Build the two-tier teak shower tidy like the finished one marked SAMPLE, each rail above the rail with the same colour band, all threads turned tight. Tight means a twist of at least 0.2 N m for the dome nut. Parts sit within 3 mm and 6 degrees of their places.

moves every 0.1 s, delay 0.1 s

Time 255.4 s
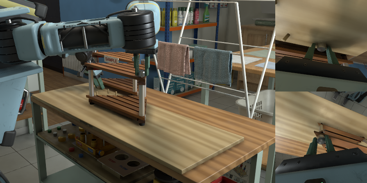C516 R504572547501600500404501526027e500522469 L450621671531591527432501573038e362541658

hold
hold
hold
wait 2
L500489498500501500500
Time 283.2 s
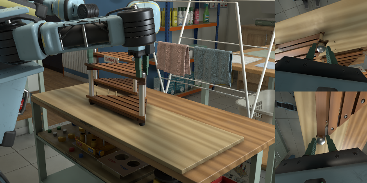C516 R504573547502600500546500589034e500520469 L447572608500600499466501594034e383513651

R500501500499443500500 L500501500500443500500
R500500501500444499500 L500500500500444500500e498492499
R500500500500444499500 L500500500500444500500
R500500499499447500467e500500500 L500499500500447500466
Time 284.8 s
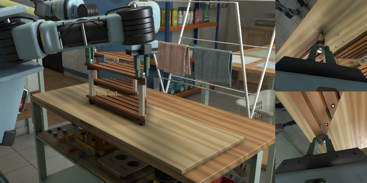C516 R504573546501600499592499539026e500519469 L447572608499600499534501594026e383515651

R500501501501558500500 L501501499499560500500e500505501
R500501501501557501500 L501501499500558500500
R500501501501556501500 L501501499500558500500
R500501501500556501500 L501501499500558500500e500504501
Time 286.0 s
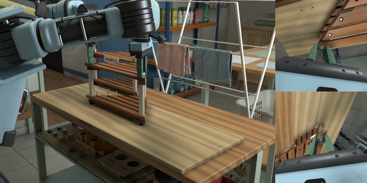C516 R503573546502600499465500406027e499514469 L447573608500600499519499402026e384521652

R501500501 L500502499499550500500
L500502499499528500500
L500502499499509500500
hold
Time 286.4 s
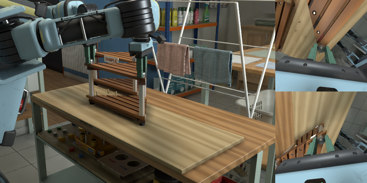C516 R503573546502600500464500407026e499514469 L447573608500600499455499411026e384522652

hold
R501500501500480500510 L500501500499477500510
R501500501500460500507 L500501500500453500508e499496500
R501500500500453500500 L500501500500445500500
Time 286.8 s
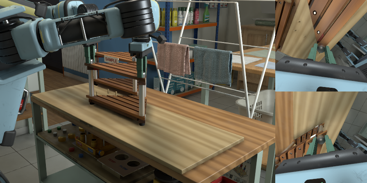C516 R503573547501600500475500403028e499515469 L447573608500600499466499406028e384523652

R500500500500452500500 L501500499500444500500e499495500
R500500500500452499500 L500500500499444500500
R500500500500452499500e500500500 L500499500500444500500e499495500
R500500500500452500500 L500500500500444501500
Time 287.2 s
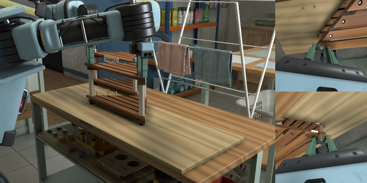C516 R504573547501600500546499411033e500517469 L447573608500600499548499412034e383521652

R500500500500458500467 L500500500500444501500e501496499
R500500499500492500500 L500500500500444500500
R500500500500529500500 L500500500500445500500e498494500
R499500500500545500500 L500500500500445500500
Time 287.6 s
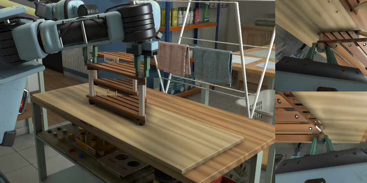C516 R504573547501600500581499442027e500517468 L447573608500600499597500478034e383519652

R499501500500548501500 L500500501500444500500
R499501501501548501500 L500500500500444500500e500495499
R500501501501545500500 L500500500500444501500
R500500501501527500500 L500500500500445501500e500493499
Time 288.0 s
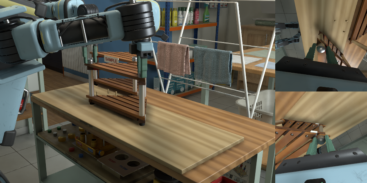C516 R504573546501600499525499403027e500516469 L447573608500600499581501558034e383517652

R499500501501510501500e500498501 L499501500499444500500
R499500501 L500499500500444500500
L500499501500452500466
L500500501500488500500e499498500
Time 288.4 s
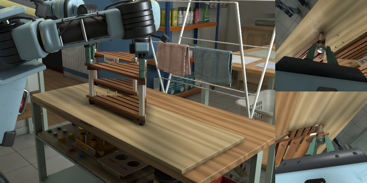C516 R504573546501600500500500400026e500515469 L447573608500600499510501599034e383515651

L500501500500527500500
R499500501500499500500 L500501499500546500500
L500501500500550500500e500504501
L500501500500550500500
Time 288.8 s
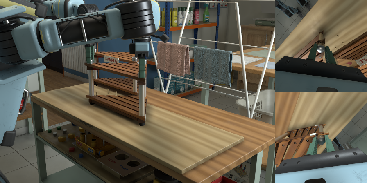C516 R504573546501600500500500400026e500515469 L447573608500600499529501596026e383515651

L500501500500550500500
L500501500500550500500e500504501
L500501500500546500500
L500501501500529500500
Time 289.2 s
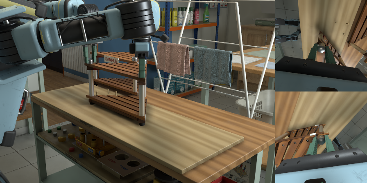C516 R504573546501600500500500400026e500515469 L447573608500600499587501550026e383517652

L500501501
L500501501500502499500
hold
L500501501500500500500
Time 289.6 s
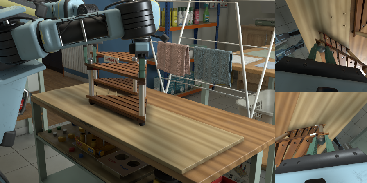C516 R504573546502600500500500400026e500515469 L447573608500600499597501526026e383518652

R499500501500503500500 L500501501500503500500
R499500501500519500500 L500501501500520500500
R500500501501537501500 L500501501500538500500e500502500
R500500501501546501500 L501501501500545500500
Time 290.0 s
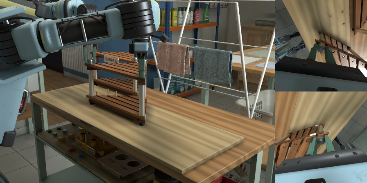C516 R504573546502600499488500401026e500515469 L447573608500600499599500513026e383518652

R500500501501548500500 L501501500500547500500
R501500501501548500500 L501501500500548500500e500504501
R501500501501545500500e499494500 L501501500500545500500
R501500501501528500500 L501500500500529499500
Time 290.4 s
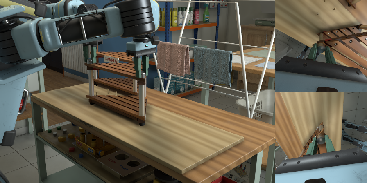C516 R503573547501600499427500432027e499514469 L447573608499600499585500447027e383520652

R501500500500510500500
hold
hold
R501500501500476500510 L501500499500520500500
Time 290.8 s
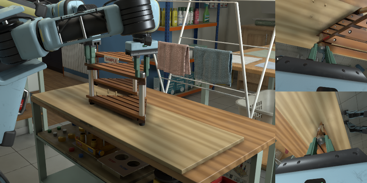C516 R503573547501600499412501452026e499512469 L447573608500600499569499427026e383520652

R501500500500451500508 L501500499500540500500e500501500
R500500500500441499500 L501500499499548500500
R500500500500442499500 L501500499499548500500
R500501499500442499500e501504501 L500500499500548499500
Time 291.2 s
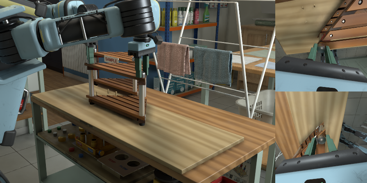C516 R504573547501600500453501412034e499514469 L447573608500600499528499404027e383521652

R500500499500443499500 L500500499499544499500e500501500
R500500499499443499500 L500500499500529500500
R500500500499443500500 L501500499500512500500
R500501500499444500500
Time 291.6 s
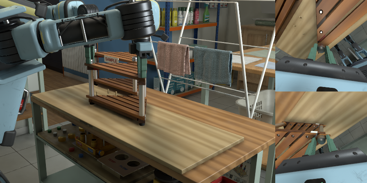C516 R504573547502600500537499407034e500516469 L447573608500600499470499405026e384522652

R500500500500446499466e500501499 L500500499
R500500499500474500500
R500500500500517500500
R500500500501541501500
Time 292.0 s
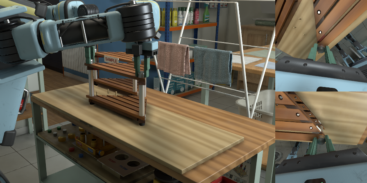C516 R504573547501600500587499450027e500517469 L447573608500600499468499405026e384522652

R499500500501547501500
R499500500500549500500
R499500501500548500500e499494501
R499500501501534501500
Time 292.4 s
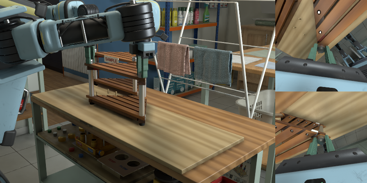C516 R504573546502600499538499408027e500516469 L447573608500600499468499405026e384522652

R499500501501515501500
hold
hold
R500500501501519500500 L500500499500476500510
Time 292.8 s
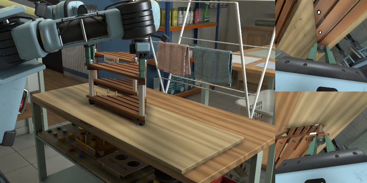C516 R504573546501600499508499400026e500515469 L447573608500600499468499405026e384522652

R500500501501538500500 L500500500500452500508
R500500501501545501500 L500500500500444500500e499496500
R500500501500546501500 L500500501500443500500
R500500501500545500500e499494501 L500500501500444500500e499495500
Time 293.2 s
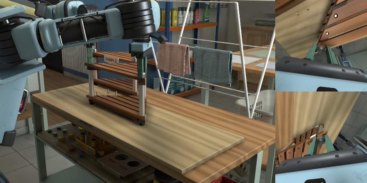C516 R504573546501600500464500407027e499515469 L447573608500600499523499403034e384521652

R500500501501545500500 L500500500500444500500
R500500501501532500500 L500499500500444500500e499495500
R501500501500514500500 L500499500499444500500
R501500500500504500500 L500500500500442500500e498493500
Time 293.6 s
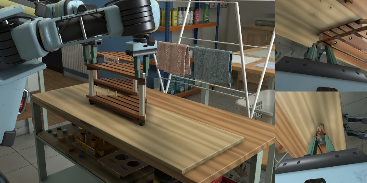C516 R503573547501600500418501443026e499513469 L447573608500600499588500453034e383519652

L500500500500442501466
L500500500500470501500
L501500500500511500500
L501501500500539500500
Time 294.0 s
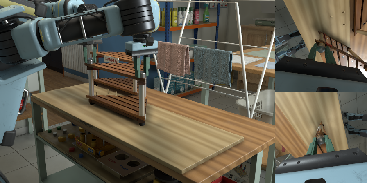C516 R503573547501600500416501446026e499513469 L447573608500600499598501522026e383518652

L501501501500547500500e501503500
L501501501500548499500
L501501500500548499500
L501501500500536500500
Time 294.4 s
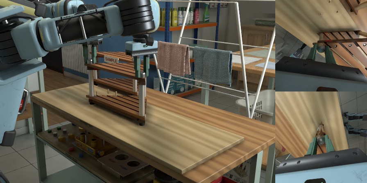C516 R503573547501600500416501446026e499513469 L447573608500600499592499460027e383519652

L501501500500517500500
hold
hold
R501500500500475500510 L501500499500520500500e500499500
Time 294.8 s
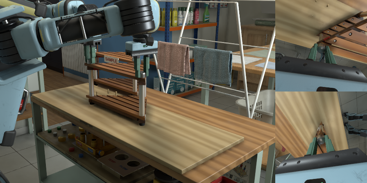C516 R503573547501600500416501446026e499513469 L447573608499600499574500433026e384521652

R501500500500450499508 L501500499500540499500
R500500500500441499500 L501500500499547499500
R499500500500441500500e501503500 L501500499499548500500e500502500
R500500500499442499500 L501500499500547500500
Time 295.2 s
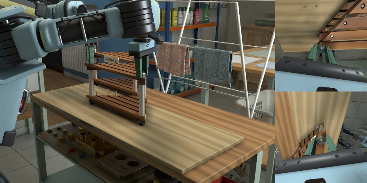C516 R504573547501600500461501408034e499515469 L447573608500600499536499407027e384522652

R500500500500443499500 L500500499500544499500
R500500500500444500500 L500500499499529499500
R500500499499444500500e500501499
R500500500500444499500
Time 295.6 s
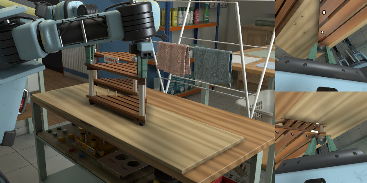C516 R504573547501600500545500411034e500517469 L447573608500600499477499403026e384523652

R500500500500445499466
R500500500500475500500
R500500500500517500500
R500500500500541500500
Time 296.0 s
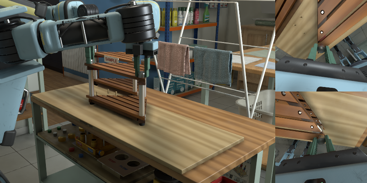C516 R504573547501600500590499457027e500517469 L447573608500600499476499403026e383523652

R499501500500547501500e499494499
R499501500501548501500
R499501500501548500500
R499500501500534500500
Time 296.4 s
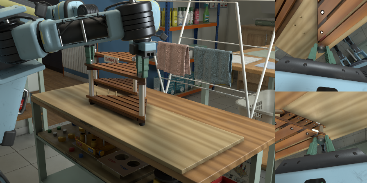C516 R504573546501600500546499411027e500516468 L447573608500600499476499403026e383523652

R500500501500515501500
hold
hold
R499500501501519500500 L500500499500477500510e500496500
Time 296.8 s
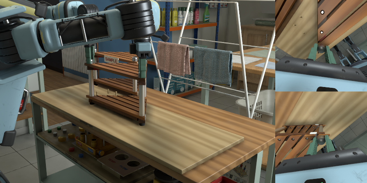C516 R504573546501600499517499401027e500515469 L447573608500600499476499403026e383523652

R499500501501538500500 L500500499500453500508
R499500501501545501500 L500500500500444500500
R500500501501546501500e499494500 L500500501500444500500e499494499
R501500501501546500500 L500500501500444501500
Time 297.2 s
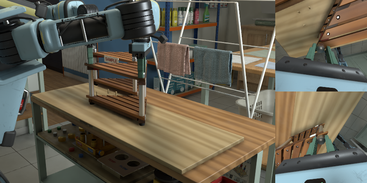C516 R503573546501600500472500404026e500515469 L447573608500600499531499405034e384522652

R501500501501545500500 L500499500500444500500
R501500501501532500500 L500501500500443500500e499496500
R500500501501514500500 L500500501499443500500
L500500501499443500500e498493500
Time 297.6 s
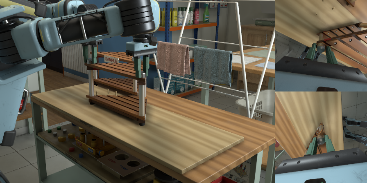C516 R503573546501600500423501436026e499513469 L447573608500600499592500461034e383519652

L500500501500443501466
L500500500500470501500
L500500500500511500500
L501500500500539499500
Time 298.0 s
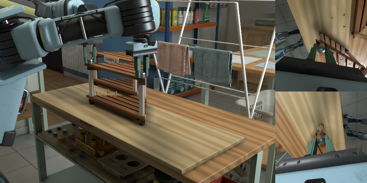C516 R503573547501600500421501439026e499513469 L447573608500600499595501530027e383517652

L501500500500547500500e501503500
L501500500500548500500
L501501500500548499500
L501501500500536499500
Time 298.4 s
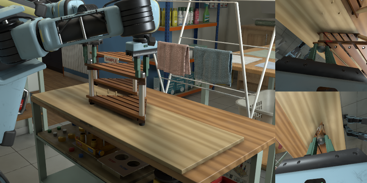C516 R503573547501600500421501439026e499513469 L447573608499600499594500467026e383519652

L501501500500517500500
hold
hold
R501500501500475500510 L501500500500520500500e500498500
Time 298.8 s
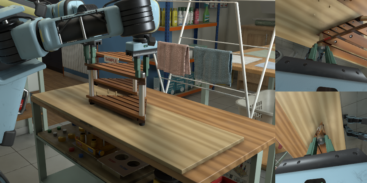C516 R503573547501600500421501439026e499513469 L447573608500600499579500439026e383521652

R501500501500450499508 L501500500500540500500
R500500500499442499500 L501501499500547499500
R500499499499442499500e500502500 L501501499500548499500e500503500
R500500499500442500500 L500500499500547500500
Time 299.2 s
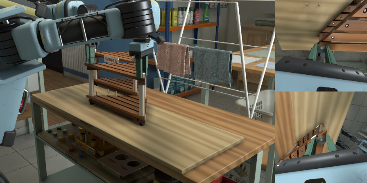C516 R503573547501600500468500405034e500515469 L447573608500600499543499410026e383521652

R501500499500443500500 L500500499499544500500
R501501499500443499500 L500500499499529500500
R500499500500444499500e500500499 L500500499500511500500
R499500500499443499500
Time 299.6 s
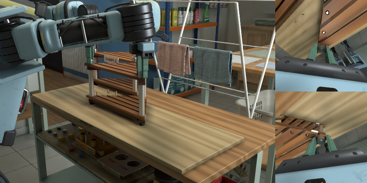C516 R504573547501600500552499414034e500517468 L447573608500600498486498401026e383522652

R500500500499445499466
R500500500500475500500
R500500500500517501500
R500501500500541501500
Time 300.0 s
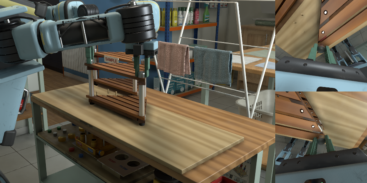C516 R504573547502600500594498465027e500518469 L447573608500600499484499401025e384523652

R500501500501548500500e499494500
R499501500501548500500
R499500500500547501500
R499500500500534501500
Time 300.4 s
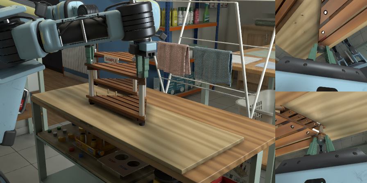C516 R504573547502600500553499415026e500516469 L447573608500600499484499401025e384522652

R499500501501515500500
R499500501501504500500
hold
L500500499500499500510
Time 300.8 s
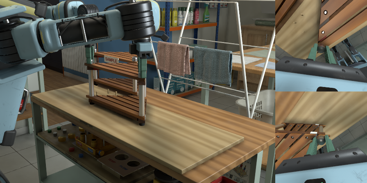C516 R504573546502600500525499403027e500516469 L447573608500600499484499401025e384522652

L500500499500483500508e500496500
L500500500500460500500
L500500501500448500500
L500499501500445500500e499495500
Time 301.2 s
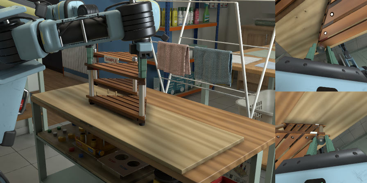C516 R504573546502600500525499403026e500516469 L447573608500600499513499401033e384522652

L500500500500444500500
L500500500500444500500e500495499
L500500500500444501500
L500500501500444500500e500494499
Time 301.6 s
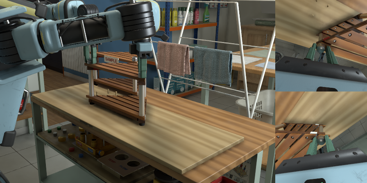C516 R504573546502600500524499403026e500516469 L447573608500600499583499444033e383520652

L499501501500443500500
L499499501500442500500
L500499500500458500466e500496499
L500500500500499500500
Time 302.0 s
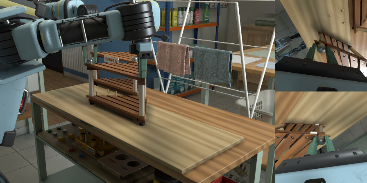C516 R504573546502600500524499403026e500516469 L447573608500600499596500526033e383518652

L500500500500534500500
L500501500500547500500e500504501
L501501501500547500500
L501501501500547500500
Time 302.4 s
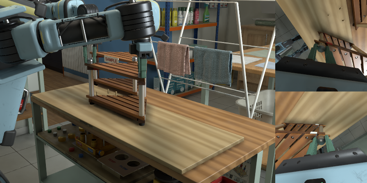C516 R504573546502600500524499403026e500516469 L447573608500600499600500498026e383519652

L501501501500541499500e500502500
L501501500500523499500
hold
hold
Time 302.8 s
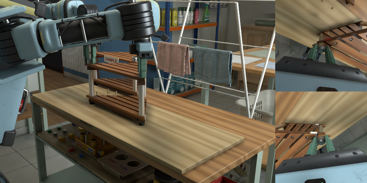C516 R504573546502600500524499403026e500516469 L447573608500600499585500447027e383519652

L501500499499521500500
L501501499499541500500
L502501499500547499500e501503500
L502501499500548499500
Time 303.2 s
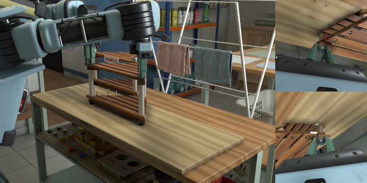C516 R504573546502600500524499403026e500516469 L447573608499600499565500424026e383521652

L501500499499548499500
L501500498499545500500
L501500498500528500500e502499499
hold
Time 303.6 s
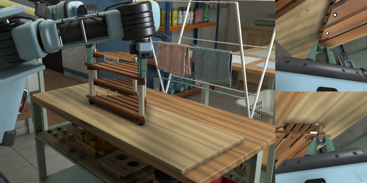C516 R504573546502600500524499403026e500516469 L447573608499600499501499400026e384522652

hold
L500500498499501500500
hold
hold
